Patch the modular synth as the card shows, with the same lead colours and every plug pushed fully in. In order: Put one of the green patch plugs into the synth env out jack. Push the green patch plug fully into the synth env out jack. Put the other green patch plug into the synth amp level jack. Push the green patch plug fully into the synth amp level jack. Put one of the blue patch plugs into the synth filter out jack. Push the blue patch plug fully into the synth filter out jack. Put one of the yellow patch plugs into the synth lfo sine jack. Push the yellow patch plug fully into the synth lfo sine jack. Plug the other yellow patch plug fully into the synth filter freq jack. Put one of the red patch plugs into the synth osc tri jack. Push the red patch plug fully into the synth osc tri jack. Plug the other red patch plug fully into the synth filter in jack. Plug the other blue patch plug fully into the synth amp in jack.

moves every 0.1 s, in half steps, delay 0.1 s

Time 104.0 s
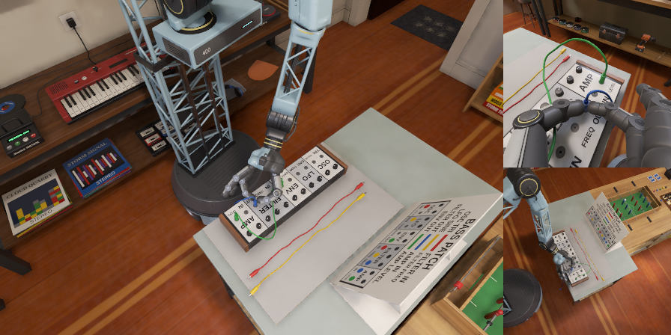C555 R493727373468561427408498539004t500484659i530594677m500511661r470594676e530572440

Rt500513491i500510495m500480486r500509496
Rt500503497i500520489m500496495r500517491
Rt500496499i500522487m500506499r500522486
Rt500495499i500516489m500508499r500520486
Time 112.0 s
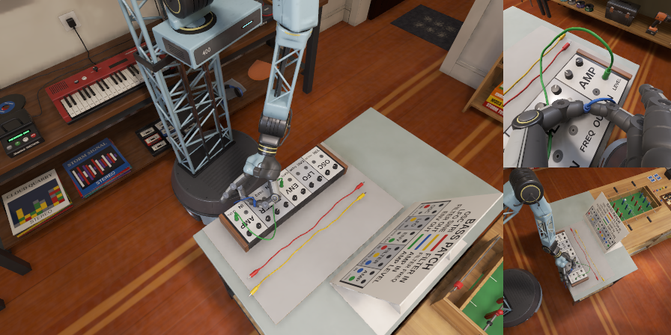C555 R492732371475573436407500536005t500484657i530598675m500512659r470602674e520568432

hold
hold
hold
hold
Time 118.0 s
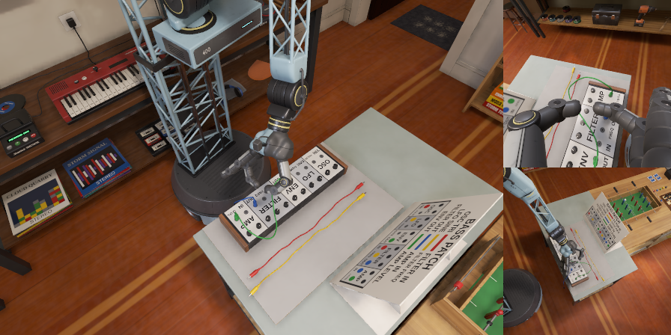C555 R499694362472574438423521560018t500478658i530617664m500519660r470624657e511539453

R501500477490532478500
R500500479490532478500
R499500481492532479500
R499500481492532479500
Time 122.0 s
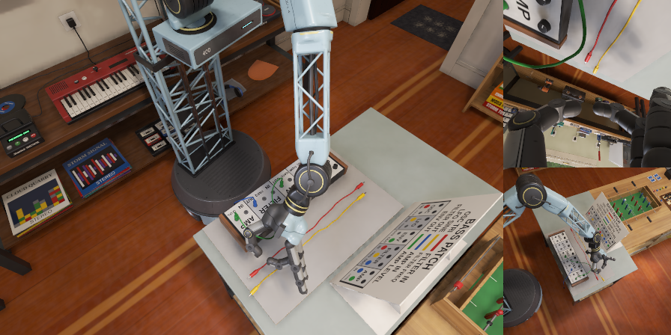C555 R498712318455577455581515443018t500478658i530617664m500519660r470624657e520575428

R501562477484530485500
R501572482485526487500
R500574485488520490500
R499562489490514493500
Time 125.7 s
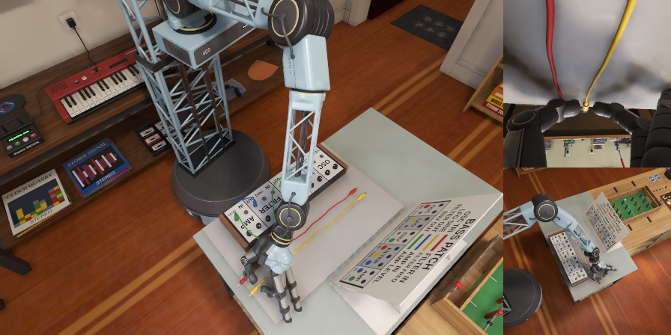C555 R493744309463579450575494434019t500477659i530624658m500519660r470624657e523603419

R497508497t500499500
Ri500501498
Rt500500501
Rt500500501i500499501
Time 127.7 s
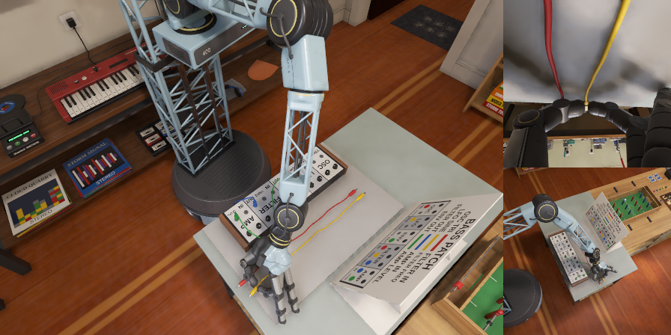C555 R493743308464579450575493435004t500484659i530617664m500511661r470612667e523601419

R500468500
R502468499t500517488i500496503m500475482r500493504
R501470498t500514491i500494503m500480487r500492505
R500478500t500510493i500494504m500485491r500492504
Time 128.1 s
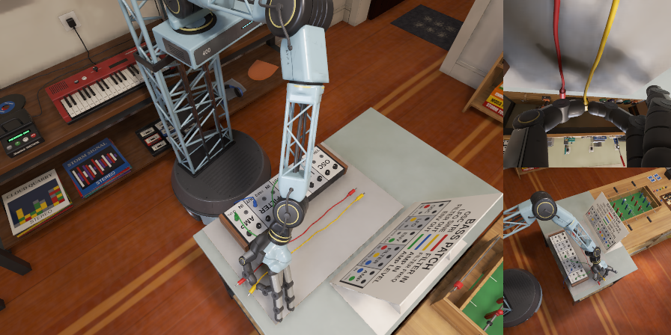C555 R492737309464578450575493435003t500484659i530608670m500511661r470603673e522596420

R500484500i500496502m500486491r500496502
R500492500i500498501r500499500
Ri500503498r500499500
hold
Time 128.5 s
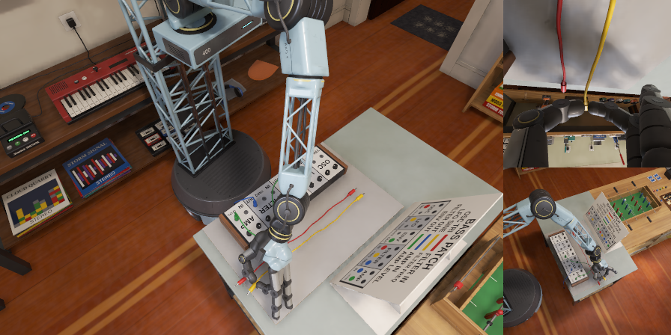C555 R492734308463578450575493435004t500484659i530599676m500511661r470597676e521594420

hold
R499514502m500486492r500498501
R499530502
R500538500
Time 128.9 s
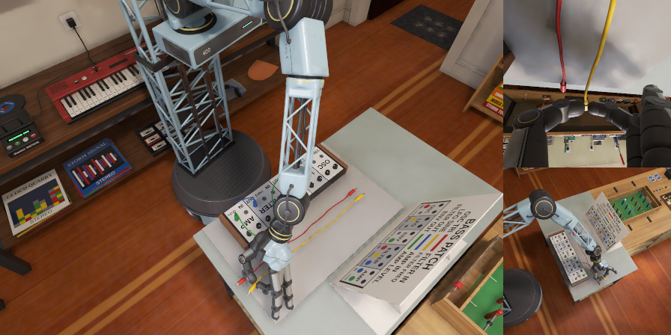C555 R492735309463578450575493434004t500484659i530605672m500511661r470596676e522596420

R501534498
R500528500
R499524502
R501522502t500512492m500483489e496514493
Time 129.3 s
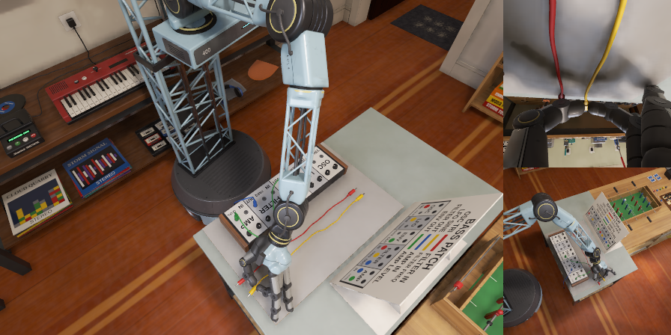C555 R492741308464578449575492434004t500484659i530607671m500511661r470594677e523601419

R502522501t500513491i500501499m500480487e494512492
Rt500515490m500478485e496514493
Rt500516489m500475482
Rt500518488m500473480
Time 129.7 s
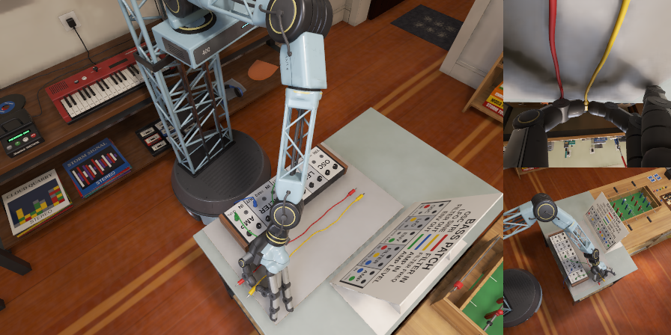C555 R492743308467579448575489435004t500484659i530607671m500511661r470594677e523601419

Rt500519487m500472479
Rt500515491i500501499m500478485
Rt500505497i500501500m500492496
Rt500499500m500500501
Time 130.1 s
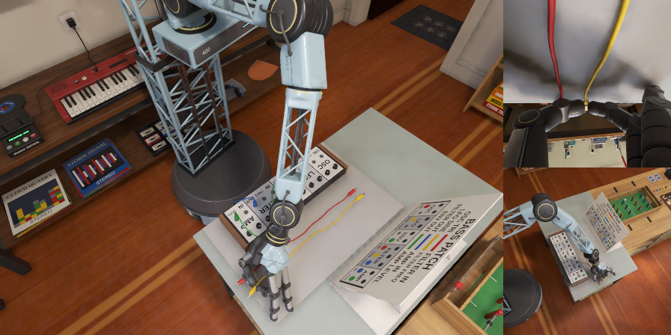C555 R492743308467579448575488435003t500484659i530607671m500511661r470594677e523601419

Rm500501500
Rt500498500i500502499
Ri500504497m500502500
Rt500496500m500504500
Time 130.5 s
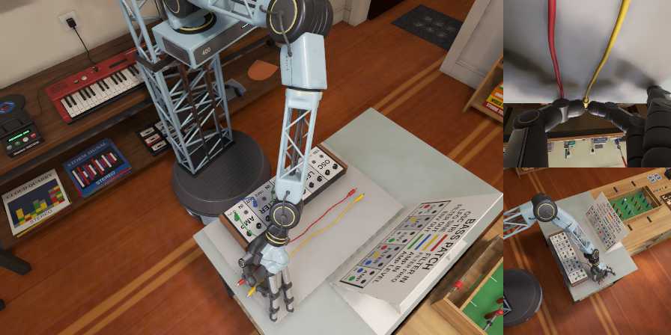C555 R492743308466579448575489434005t500483659i530610669m500512661r470594677e523601419

R504510499506498508500t500493499m500508499r500510495
R504510501t500492499i500507495r500517491
Ri500507495r500518489
Rt500496499i500511491r500515490
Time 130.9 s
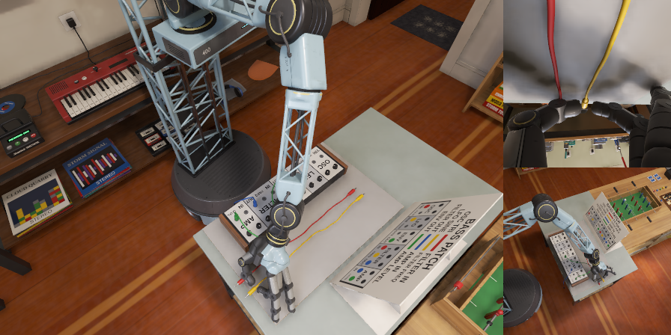C555 R492743308466579449575490435018t500477658i530617664m500519660r470607671e522601418

Ri500509492r500513490
Rt500499500i500507493r500511492
R496502499t500500501i500502498r500507494
hold
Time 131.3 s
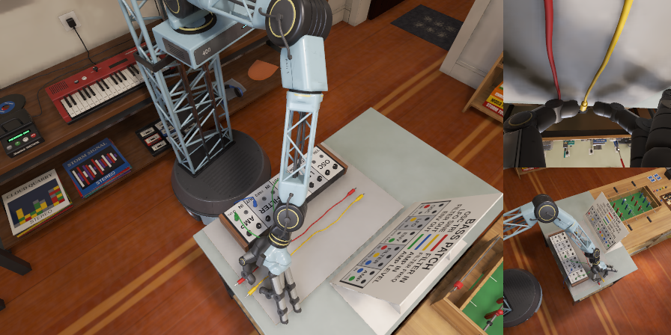C555 R493744309464579450575493435022t500475657i530626656m500520660r470623659e522602418

Rt500501501r500501499
R498500499t500501501r500503497
R503486503t500501501
R510472509t500501501
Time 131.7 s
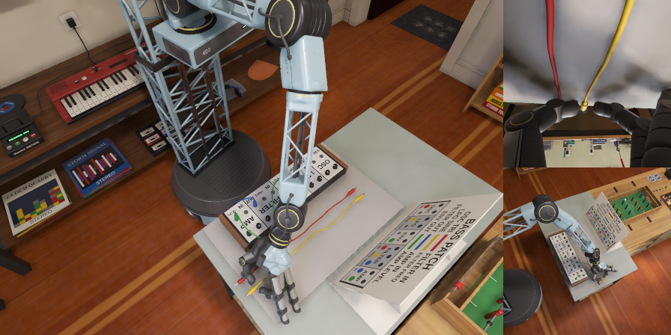C555 R493744309464579450575493435021t500476658i530624657m500520660r470622659e522601418

R515462513t500502501
R512464514t500502500
R510470509r500504496
R506478508
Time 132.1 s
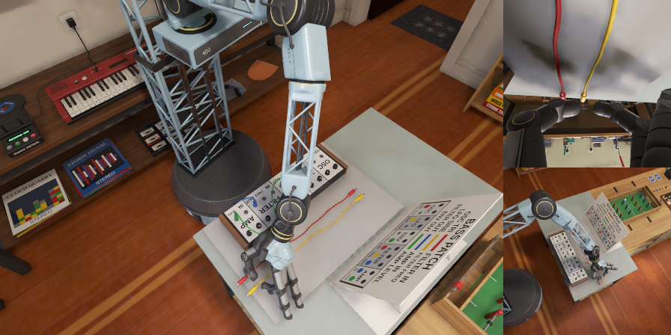C555 R495737311464579450576493435019t500477658i530624658m500520660r470622659e523595421

R505484506
R503490503
hold
hold
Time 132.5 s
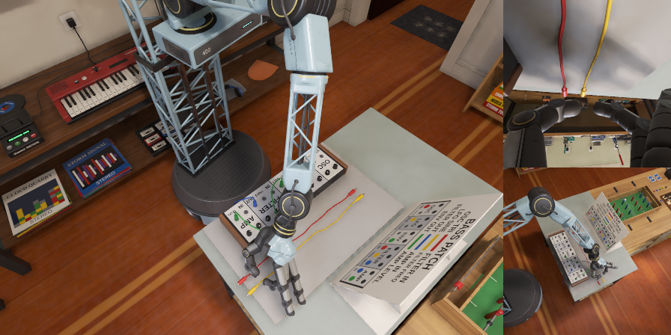C555 R496734312464579450576493435019t500478658i530624658m500520660r470622659e524592422

hold
R510508509501508502500
R520516518501514502500
R527526523501516502500
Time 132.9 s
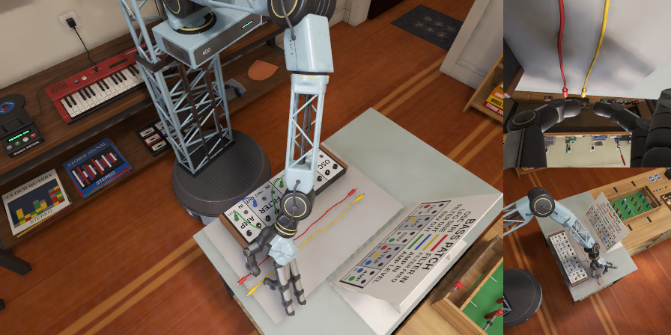C555 R498735314461579452572494431019t500478658i530624658m500520660r470622659e524594423

R521530521501516502500
R513530512501510502500
R507530506502506501500
R501526502
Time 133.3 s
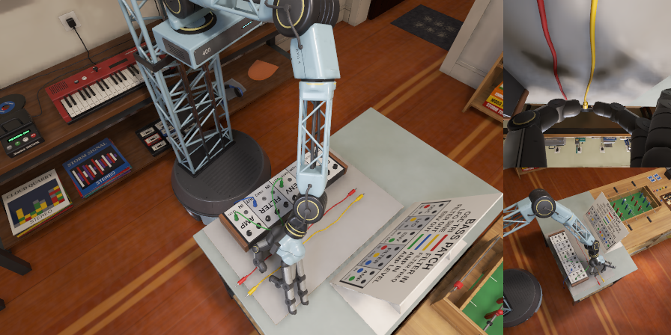C555 R501742317456579456567496426019t500478658i530624658m500520660r470622659e526600422

R498520499
R493512494
R488504490i500499501
R483502487
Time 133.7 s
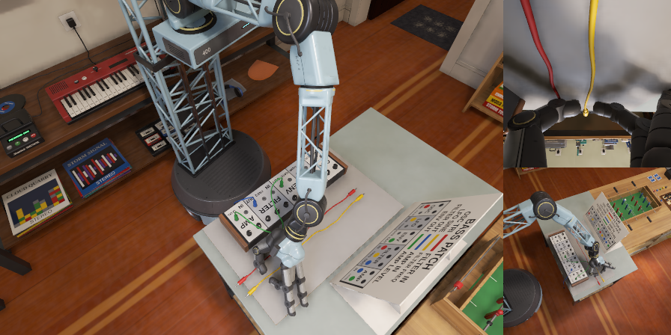C555 R500744316457579456567495426019t500478658i530625657m500520660r470622659e526602421

R482500484
R484500485
R484500485i500498501
R483502487
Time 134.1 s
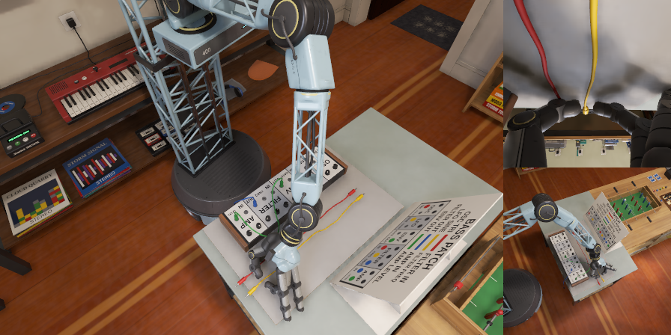C555 R496744312457579456567495426019t500478658i530624657m500520660r470622659e523603419

R483502487i500498502
R483502487i500496503
R482502484i500497502
R486500485i500500499
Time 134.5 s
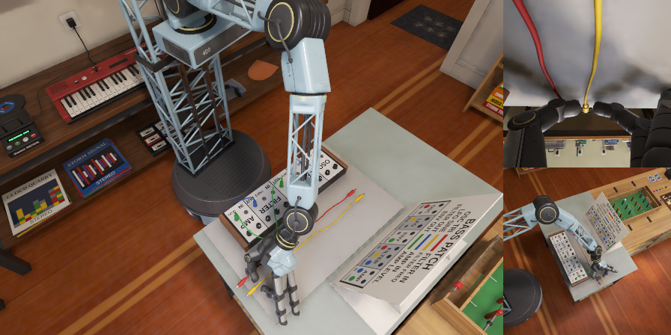C555 R493744310457579456567495426018t500478658i530623658m500520660r470622659e521604417

R486500490i500502497
R493502494
R497504497i500501499
Ri500499502
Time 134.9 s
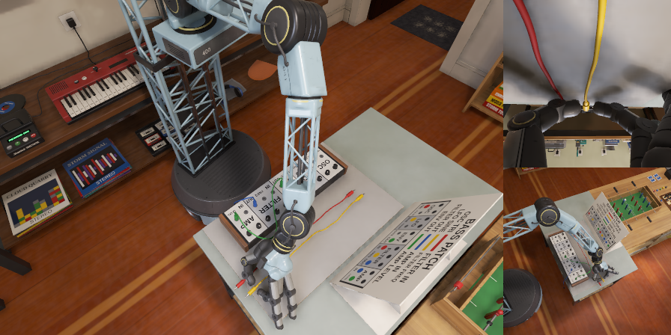C555 R492745308457579457566496425018t500478658i530624656m500520660r470622659e519604415

hold
Ri500500501
hold
Rt500501500m500499500r500503498
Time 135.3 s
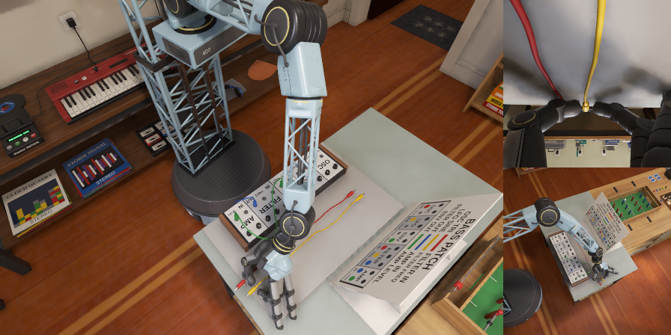C555 R492745308456579457567496425018t500478658i530626656m500520660r470622659e519604415

Rt500504500m500495500
R500502500t500505500
Rm500495500
Rt500504500m500495500
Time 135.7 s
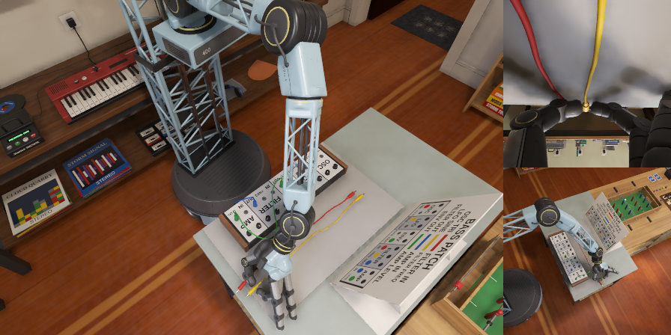C555 R492745308457579456567496425010t500482658i530626656m500515660r470624657e519605415

R500502500t500504500m500495500
Rm500495500
Rt500501500m500498500
Rt500503498i500498502m500494497r500498502
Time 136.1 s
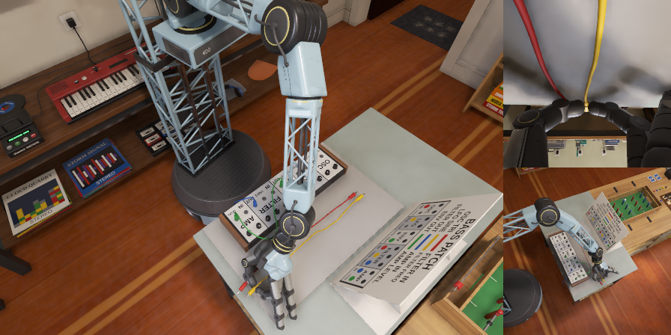C555 R492745308456579457566496425005t500484658i530626656m500512661r470625657e519604415

R500498500t500504498i500496503m500493496r500496504
R500492500i500496504r500494505
R500484500i500496504m500493496
R500476500t500505497i500494505m500492496
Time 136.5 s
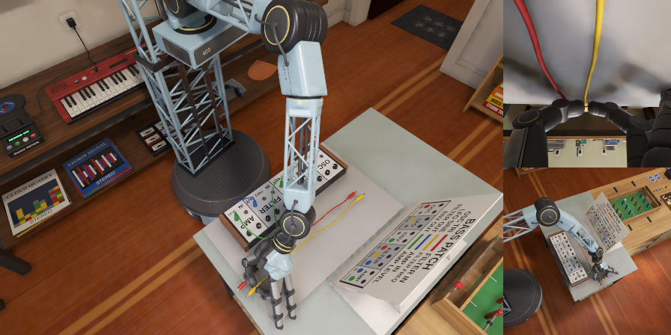C555 R492743308456579457566496425004t500484659i530623659m500511661r470619662e519603416

R500470500t500506497i500496503m500491495r500495504
R500468500i500496503m500490495r500492505
R500470500t500507496i500499501m500490494r500492506
R500470500i500499500m500489494r500492505
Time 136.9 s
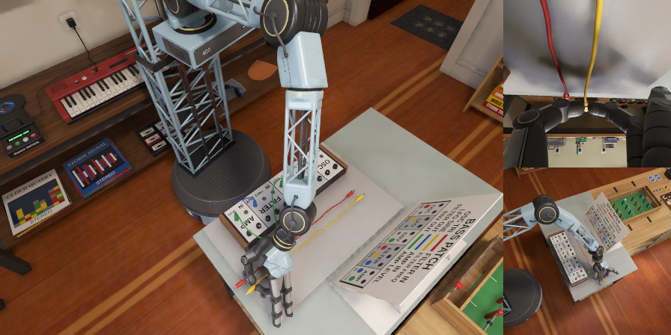C555 R492737308457579456567496426004t500484659i530613667m500511661r470612667e519598417

R500478500i500499500m500488493r500492505
R500486500
R500494500t500508495i500493505m500487492r500493504
Rt500509495i500492505m500486492r500493503
